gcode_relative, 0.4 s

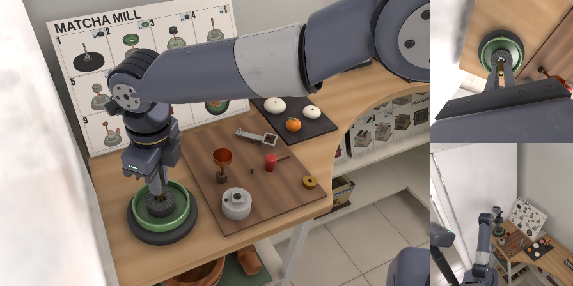R 600 -126 99, 0 0 -100, -22 -97 0, 13. Camera 453 244 596, 9 -70 -71, -99 -14 1

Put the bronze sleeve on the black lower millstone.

G91 G1 X-0.2 Y-0.8 Z-9.8 A0.0 B0.0 C0.0 S0.0
